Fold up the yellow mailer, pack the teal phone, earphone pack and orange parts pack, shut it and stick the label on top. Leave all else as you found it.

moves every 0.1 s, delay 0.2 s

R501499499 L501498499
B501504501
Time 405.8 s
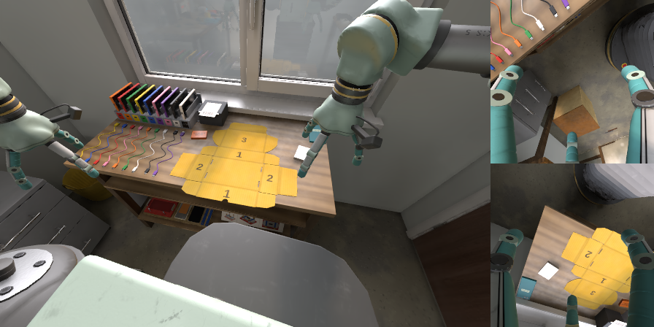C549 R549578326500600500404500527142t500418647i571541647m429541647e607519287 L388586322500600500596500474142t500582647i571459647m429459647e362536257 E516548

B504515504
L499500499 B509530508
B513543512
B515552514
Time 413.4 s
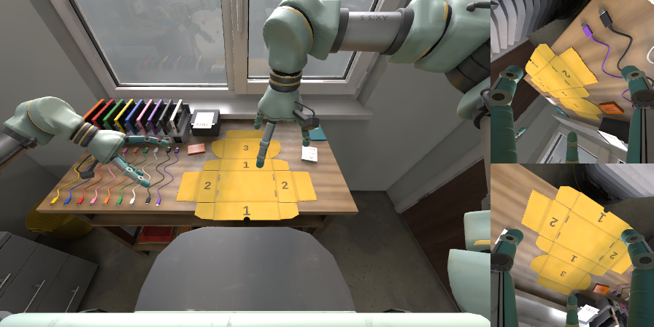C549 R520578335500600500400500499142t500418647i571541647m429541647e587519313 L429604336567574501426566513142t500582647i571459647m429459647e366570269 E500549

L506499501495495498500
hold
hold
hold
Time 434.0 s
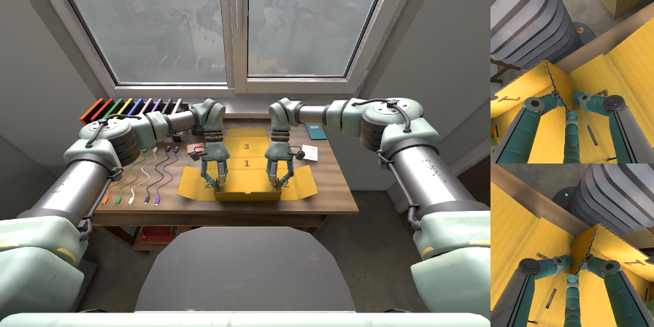C549 R528628335496579438400494498000t500491643i505504642m495504643e575557323 L478628335505578438400506498000t500509644i504495642m494496643e427567320 E500549

hold
Rt500509495i489493492m511493492 Lt500491495i489507492m511507492
Rt500501500i499500500m501500500 Lt500501500i499500500m501500500
Rt500498500i501501500m499501500 Lt500501500i501499500m499499500
Rt500497500i502501500m498501500 Lt500502500i502499500m498499500
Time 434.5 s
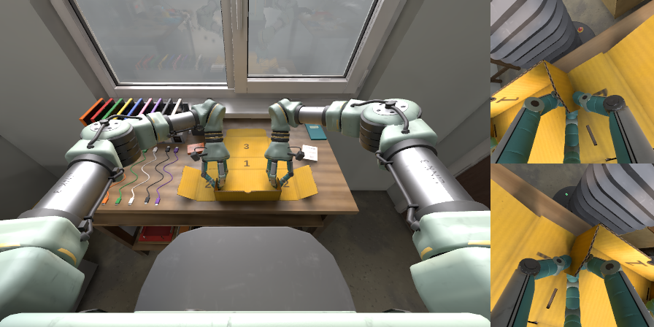C549 R528628335496579438400494498000t500491643i505504642m495504643e575557323 L478629335505578438400506499000t500509644i504495643m494496643e428568320 E500549

Rt500496500i503501500m497501500 L499501498t500503500i503499500m497499500
Rt500494501i505502501m494503501 Lt500506501i506498501m494498501
Rt500494502i508503502m492504502 Lt500507502i508497502m493497502
Rt500495502i508503502m492504502 Lt500506502i508497503m491496503
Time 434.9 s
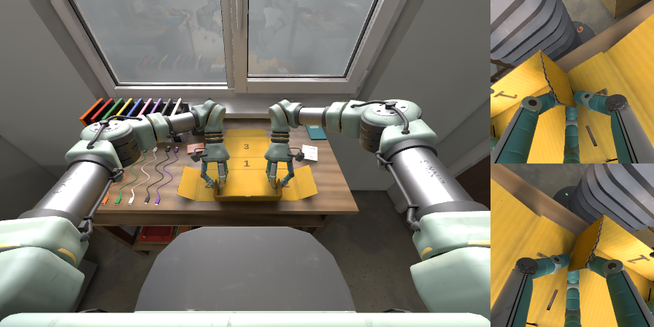C549 R529629335497579438400494498005t500487644i508506643m492506643e575557322 L478629334505579438400505499005t500512644i507494643m492494643e427568320 E500549

Rt500496502i506503502m491504503 Lt500504501i506497502m490495504
Ri504502502m490504504 Lt500503501m488495505
R500495499506500500500t500497500i503502501m488505504 L501495498506500501500t500503501i504498501m486494505
R499485497518501499500t500498501m486506505 L502485497518499501500m485493505
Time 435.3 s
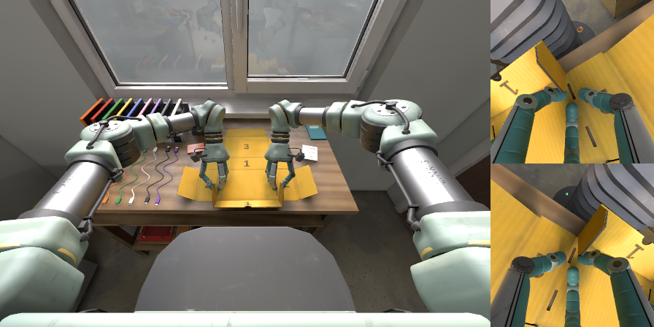C549 R529629335497579439400494498018t500481646i516509645m489508644e575557323 L477629335505579439400505499017t500519646i515491646m489493643e427568320 E500549

R498471497526501501500t500498500i503501500m484506504 L503472497526499500500t500502500i503499500m483492505
R497456499526502503500t500498500m488505503 L502457500526498497500t500502500m486494503
R505449502522502509500t500499500m501500500 L495449502522498492500m500500499
R520452505520503515500m506498499 L481451505520497485500m506503498
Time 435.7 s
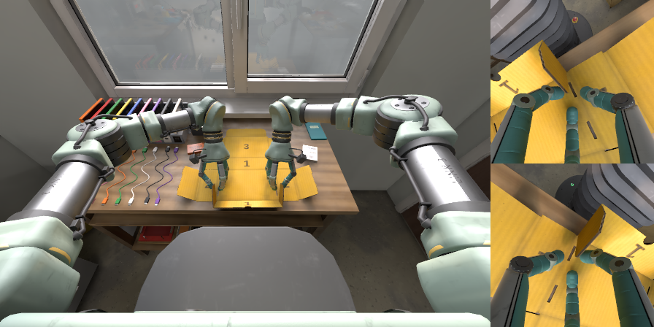C549 R528626335497588452400495498030t500478647i518511646m477513648e583552320 L478626334505587452400505499031t500522647i519489647m477487648e421566318 E500549

R532463510518504522500t500501500i499500500m505498498 L470463509519496479500t500498500i499501500
R534479517517505525500t500506498i493496497m509495496 L467479516518495475500t500494498i494504498m509505497
R530491527515505525500t500502499i498499499m504498498 L470492526516495475500t500499499i499500500m503501499
R525500538514505524500t500508497i490494495m512493495 L474499537514495476500t500493498i492504497m509505497
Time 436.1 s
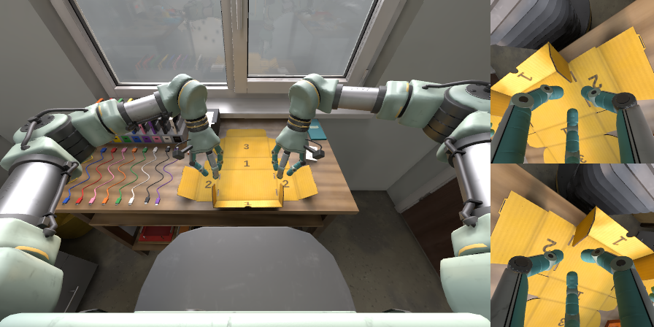C549 R533610338481595476402480498031t500477647i520511646m478513647e602544312 L474610337519595476402519498032t500523647i520489646m477487647e404561312 E500549

R522502544511505524500t500500501i500500501m502499501 L477502543512495477500t500500501i500500501m500500501
R519503542509505523500t500504499i495497498m505497498 L480503542509495477500t500498500i496502499m504502499
R517511534505504522500t500498502i504502503m497502503 L483512534506496478500t500492497i489506495m511506495
R514528524503503520500t500502499i498499499m503498499 L485528524503498480500t500499500i499500500m501500500
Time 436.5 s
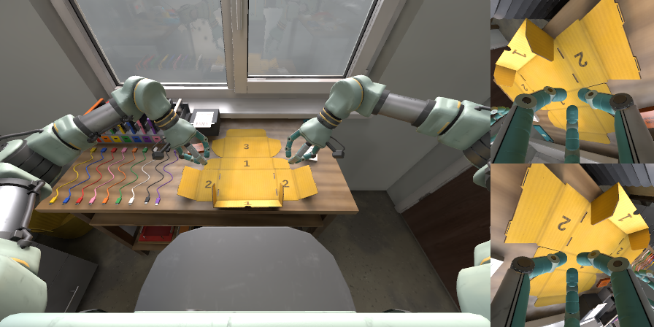C549 R541608350453588493412453498015t500483645i513507643m487508644e617553302 L465608349547588495412547499018t500517645i514492645m484491645e390569302 E500549

R510541514501501516500t500509496i489494495m511493494 L489541513501499484500t500494498i493504497m507504497
R506542506t500501500i499500500m501500500 L494542506t500505503i507496504m495497504
R502531501t500505498i494497497m506497497 L498532501t500504502m496498503
R500517499t500494504i508505505m492505505 L500516499
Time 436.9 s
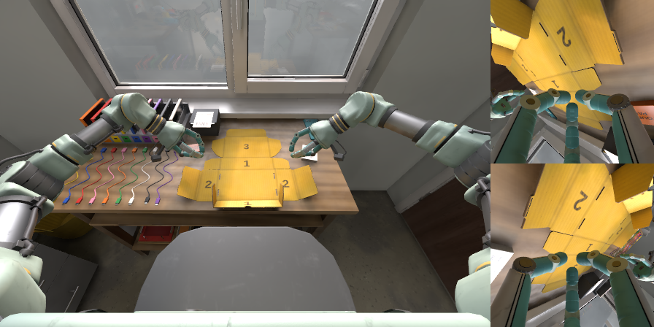C549 R546616360433574499426433499012t500485644i512507644m489506644e619565299 L460616359567574501426567499010t500514645i510494644m489493644e388579296 E500549

L500506498
hold
hold
Rt500499500
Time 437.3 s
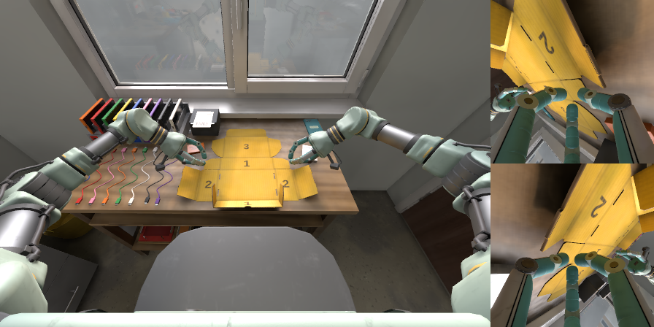C549 R546624361430572499428430499014t500484646i513507645m487507645e618570299 L460624359569572501428569499019t500518647i515491646m485491647e389584295 E500549

R499501499 L501501499
R499507498 L502507498
R497511498 L503511498
R496510498 L505509498
R493504499 L507504499
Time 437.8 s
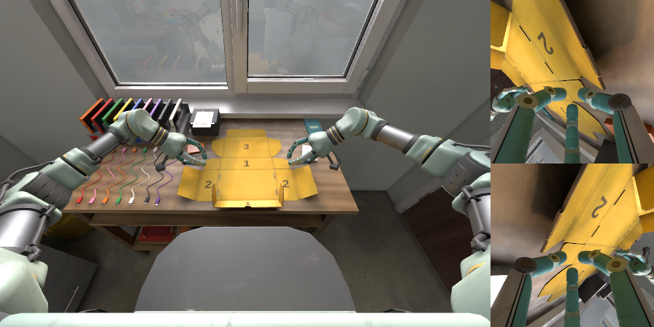C549 R546625361431572499428431499020t500482647i516509647m485509647e618570299 L460625359569572501428569499019t500518647i515491647m485491647e389584295 E500549

R490501499 L510500499
R490498499 L510498499
R493496499 L507496499
R493494498 L506495499
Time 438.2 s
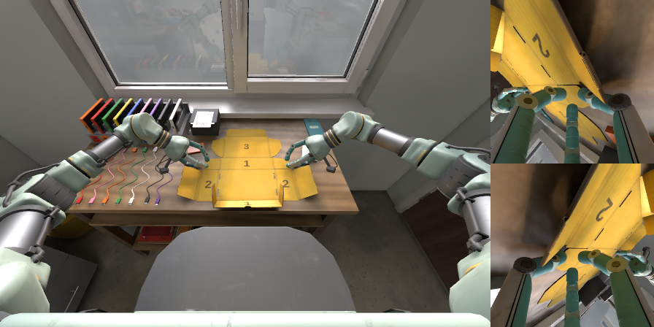C549 R544628361431572499428431499020t500482647i516509647m485509647e616572299 L462628359569572501428569499019t500518647i515491647m485491647e390586295 E500549

R494493498 L506493499
R494489498t500504499 L506490499t500496499
R493485498t500506498 L508485498t500494498
R490481498t500508497 L510481498t500492497
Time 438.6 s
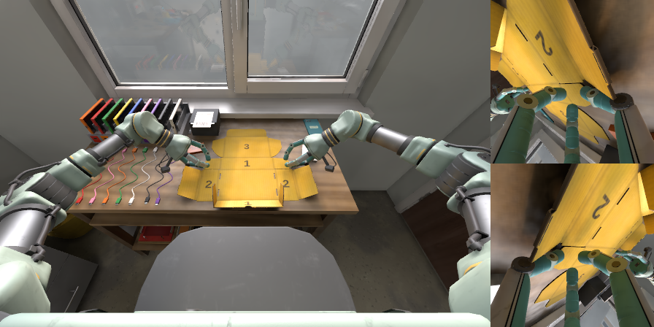C549 R543627361431573499427431499023t500478648i516509647m485509647e616571300 L463627359568573501427568498022t500522648i515491647m485491647e391585296 E500549

R485479498t500509497 L514479498t500491497
R481480498t500510497 L519480498t500489497
R475482498t500510497 L524483498t500489497
R471487498t500508498 L528487498t500491497
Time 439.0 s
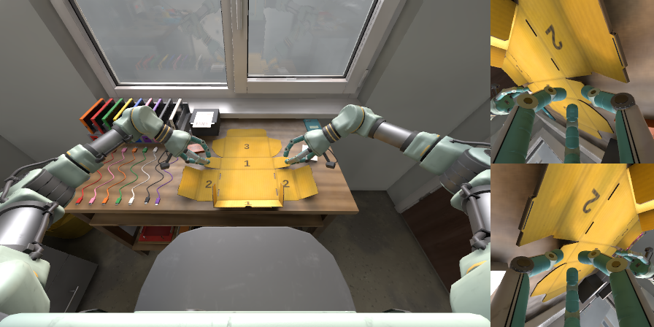C549 R542622361432573499427432499023t500477648i516509647m485509647e617568300 L464622360568573502427568498023t500523648i515491647m485491647e390583297 E500549

R471492498 L529492498t500498500
R473494498t500495503 L528495498t500504503
R473498497t500492504 L527498498t500507504
R473502497t500489505 L526502498t500510505
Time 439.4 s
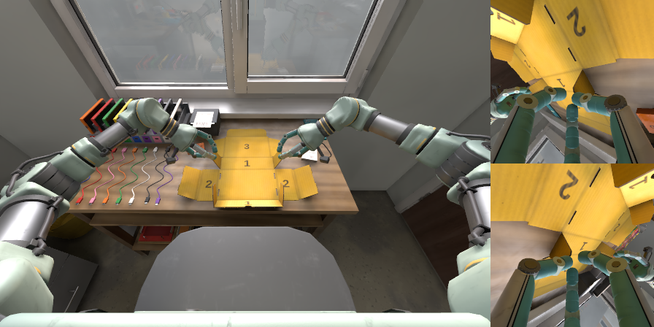C549 R534616361431573499427431499013t500493642i516509647m485509647e614566303 L472616360569573501427569499013t500508642i515491647m485491647e393581300 E500549

R474507497t500488505 L525507499t500512505
R477511498t500486506e485505510 L523511499t500514506
R478513498t500485506 L522513499500500500500t500515506
R480513499t500487505 L520515499t500517507
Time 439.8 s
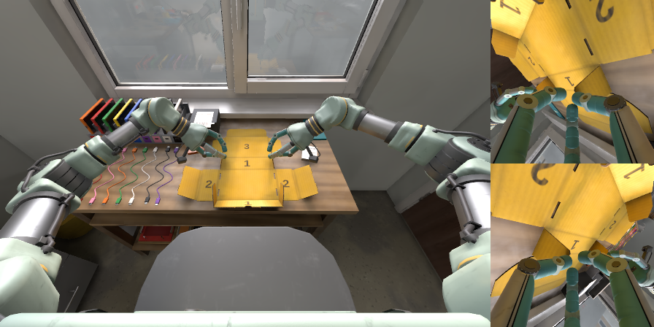C549 R525615361431572499428431499014t500491643i516509647m485509647e610567306 L481615360569572501428569499013t500508643i515491647m485491647e398583303 E500549

R481513499 L518514499t500508502
R485514499t500497501 L515515498
R489515498t500500499 L511515498t500501500
R492511498t500502499 L508511499t500499500
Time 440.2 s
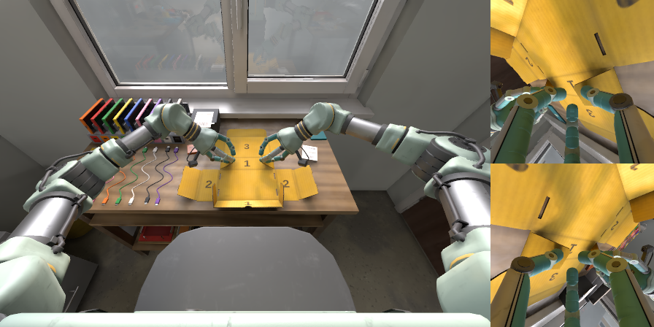C549 R518620360431572499428431499024t500476649i516509647m485509647e606569308 L488620360569572501428569499023t500524649i515491647m485491647e403586305 E500549

R496506498t500503499 Lt500497499
R498498499500500498500t500504499 L501499499500500502500t500497499
R499493499500500494500t500503499 L500493499500500507500
R500488500500499489500i501500500m499500500 L500488499499501512500i501500500m499499500
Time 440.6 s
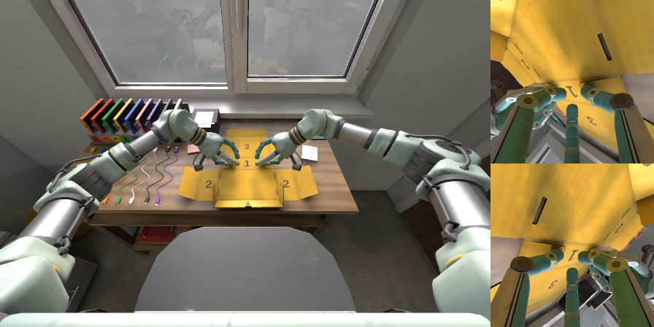C549 R515625360431572499428431499023t500478648i516509647m485509647e603572309 L491625360569572501428569499022t500522648i515491647m485491647e405588305 E500549

R501486499499498485500 L499485499498501515500
R503485500498498483500t500499500i502501500m498501500 L497485499497502516500t500501499i502499500m498499500
R504486500496498482500 L495486500496502517500
R512486500495497482500t500495500i503502500m496502500 L487486500495503518500t500504499i504498500m496498500
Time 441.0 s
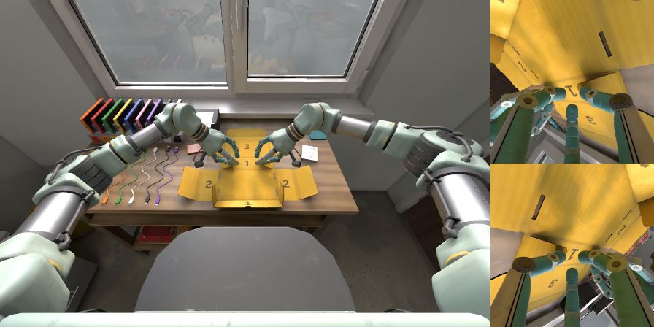C549 R515622360439579498421439498021t500481647i516509647m484509647e601566312 L491622360561579500421561499022t500520647i516491647m484491647e407583308 E500549

R526486499493496481500i503502500m497502500 L474487499493504519500t500503500
R534489499491496480500t500497500 L467489499491504519500t500502500
R528493500491496481500 L472493499490504518500
R516499501491497483500t500502500i499500500m501500500 L484498500491503517500t500499500i498501499m502501499
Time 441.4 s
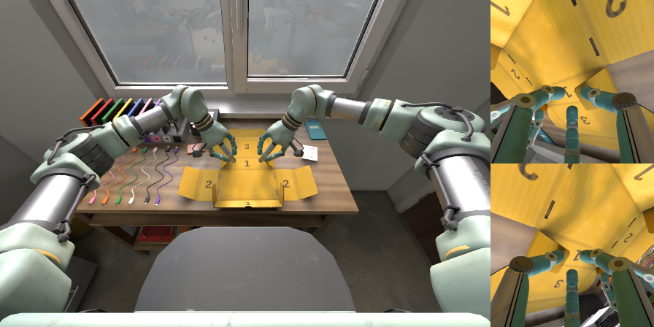C549 R520618360457590491410457498028t500477647i519511647m481511647e595555316 L486619360543590493410543498028t500523646i519489647m481489647e411571314 E500549

R507503502492498485500 L492503502492503516500t500495498i492504497m508505497
R504505502493499486500t500502499i497498499m503499499 L496506503493502514500t500499500i499501500m501501500
R502506502494499487500t500508497i490494496m510494496 L498505502493501513500t500493497i491505496m509505496
R500505501494499488500t500505500i496497500m504497500 L500505501494501512500t500500501i501499501m499499501
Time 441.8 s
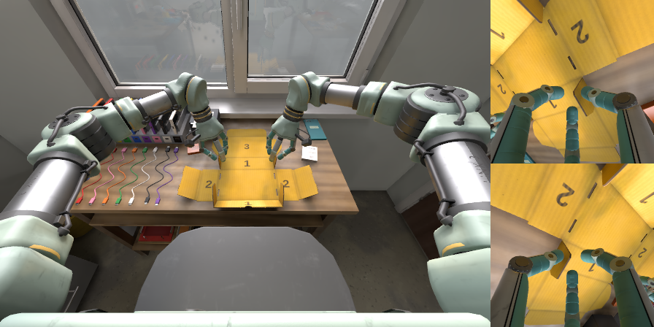C549 R528618360477595480403476498029t500478647i519511647m481511647e587548319 L478618359523595481403524498026t500522646i518490646m482490646e417561318 E500549

R498504500495499489500i497498501 L501503500494501511500t500498501i498501501m502501501
R498502499496499492500t500502502i500500502m500500502 L502502500496500508500t500499502
R499500499498499495500t500505498i493496497m507496497 Lt500497501i499501502
R500499499499500498500t500502500i499500500m501499500 L501500498499500502500t500498499i498501499m502501499
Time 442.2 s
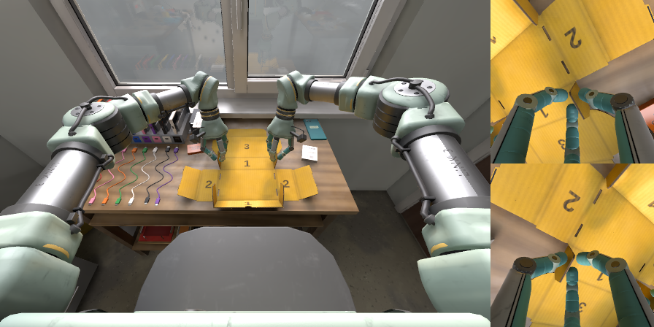C549 R529620361491596473400490499017t500483646i514508646m486508646e576546322 L477620360509596473400509499019t500519646i514492645m486492645e427558321 E500549

L500499498t500489495i486508493m514508493
Rt500503501i498499502m501500502 Lt500495500i496502500m503502500
Ri497498501 Lt500498502
Rt500505500i496497500m504498500 Lt500505502i501500503m494497503
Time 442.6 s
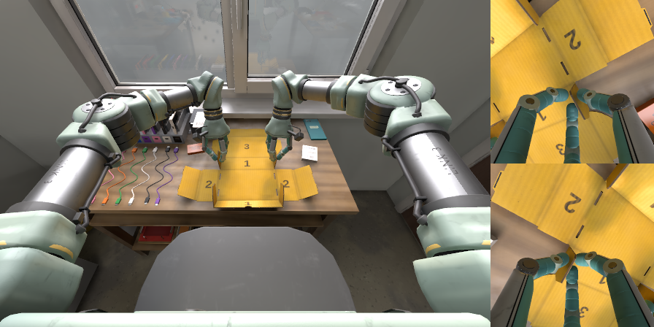C549 R529620361495596471400495498011t500486646i511507646m488506646e572546323 L478621360505595471400505498011t500515645i511493645m489494645e431557322 E500549

Rt500505500i495497500m505497500 L500500498i498502501
Rt500500499i494497500m505497500 Lt500504500i496503500
Rt500502499i496497499m501499499 Li496503500
R500500498t500510495i489492492m510493493 Lt500497499i497502498m503502499
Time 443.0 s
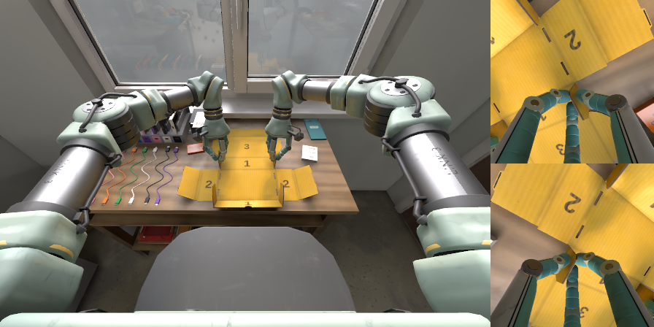C549 R529620361495596471400495498006t500489647i509506648m491506647e572546323 L478621360505595471400505498010t500516647i509495647m488493646e431557322 E500549

Rt500520489i480487483m520488484 Lt500487494i486508490m515509491
Rt500526484i473483475m527484476 Lt500495500i498501500m504502500
Rt500524484i475483476m526484477 Lt500502501i503498502m502501502
Lm501500502
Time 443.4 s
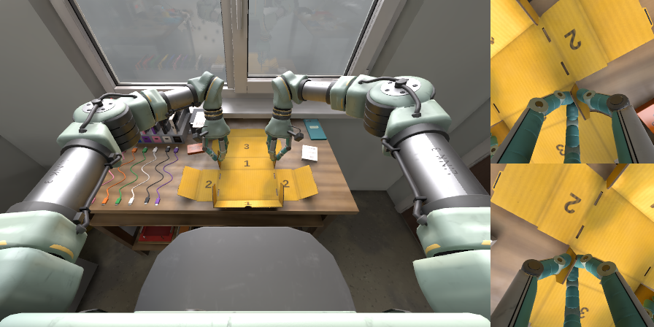C549 R529621361495596471400495498000t500490646i505504646m493504646e572546323 L478621360505595471400505498003t500514646i503498645m490495645e431557322 E500549

Rm525483479 Lm504502500
Rt500523485i476482477 Lm505503500
Lt500495498i494504496m507503496
Lt500485493i482510488m517509488
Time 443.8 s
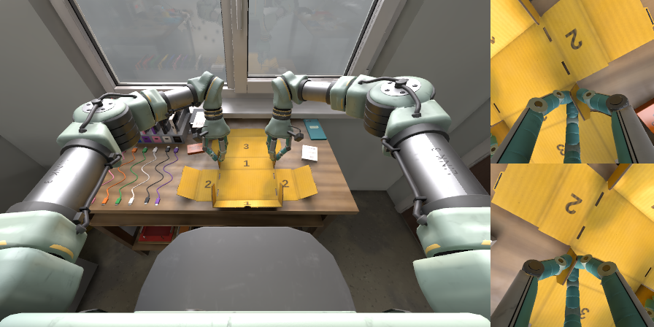C549 R529621361495596471400495498000t500492646i505505646m494504645e573546323 L478621360505595471400505498006t500516647i506496647m491495647e431557322 E500549

Lt500495500i497501500m503501499
Lt500495498i491504495m510505495
Lt500487493i481510486m520511486
Lt500478485i471516474m530517474
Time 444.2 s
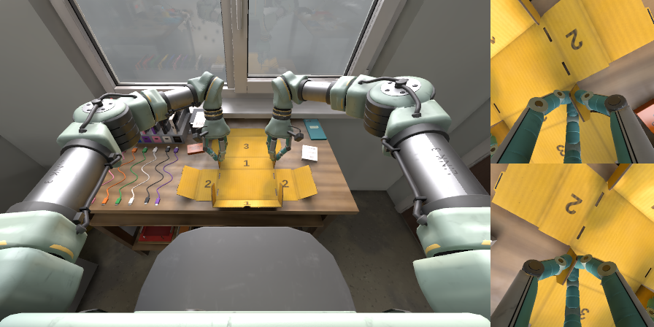C549 R529621361495596471400495498000t500492646i505504646m494504645e573546323 L478621360505595471400505498001t500513646i506498646m494498646e431557322 E500549

Lt500479486
Lt500479487
Ri476481478m524482479 Lm529516475
hold
hold
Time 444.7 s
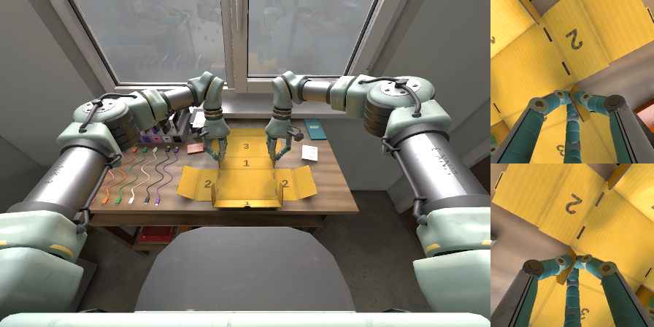C549 R529621361495596471400495498000t500492646i505504646m494504645e573546323 L478621360505595471400505498000t500511645i505498646m495498646e431557322 E500549

hold
hold
R500498498
Ri477480478
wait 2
R500498495507501500500 L499498496507500500500
R499497491514501500500 L498497493514500500500
R499496487520502500500 L498496488520500500500
R499496485521501500500 L500496486521499500500
R500498485521501500500 L500498485521499500500e469511489
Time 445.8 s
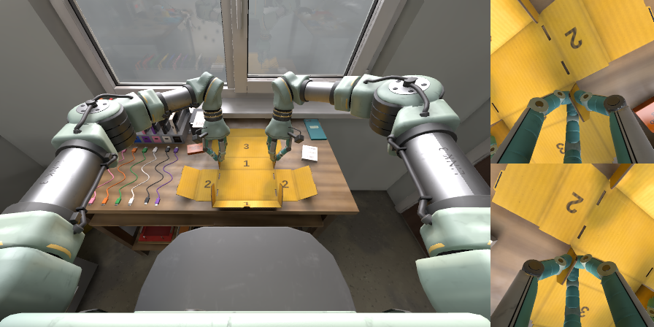C549 R529621360495597477400495499000t500492646i505504646m494504645e577545322 L477621359505597477400505499000t500511645i505498646m495498646e427557321 E500549

R500500485521501500500 L500500485521499500500
R500501485521502501500 L500502485521499500500
R499502483521501501500 L500502484521499500500i472515476
R500504482519501501500i478480479m523481479 L500504482519499500500
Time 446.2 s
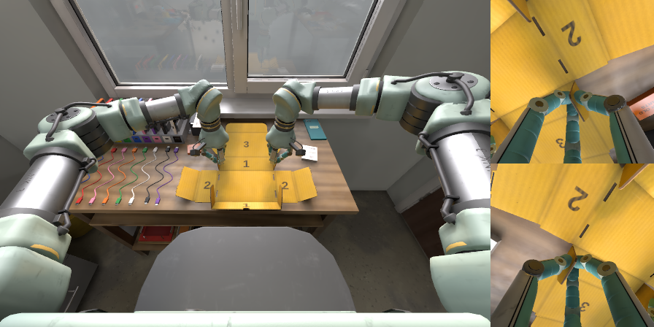C549 R529620356496600502400496499000t500492646i505504646m494504645e588542318 L477620356504600502400504499000t500511645i505498646m495498646e415560317 E500549

R500507481517501500500 L500507481517499500500
R500510481514501500500 L500510481514499500500
R500513482512501500500e504507499 L500512482512499500500
R501516483509501500500e502511500 L499515484509499500500
